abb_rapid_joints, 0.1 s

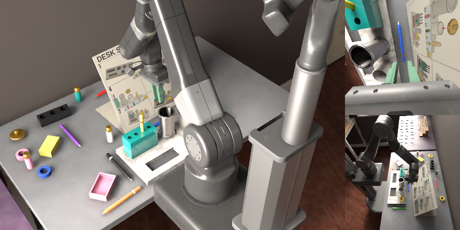R joints 8 46 95 -4 48 -92, 478 -132 912, -16 -3 -99, 99 -5 -16, 23. Torso joints 528. Base. Camera -517 577 1926, 59 -45 -67, -62 -78 -2
MoveAbsJ [7.5,46.0,95.3,-3.8,47.6,-92.3], vmax, fine, tool0;
g_MoveTo 22.8;
Set_torso [527.7];
Set_base [0.0,0.0,0.0];

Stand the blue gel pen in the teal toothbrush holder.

MoveAbsJ [13.5,49.0,93.6,3.9,47.3,-104.9], vmax, fine, tool0;
Set_base [0.2,0.1,0.0];
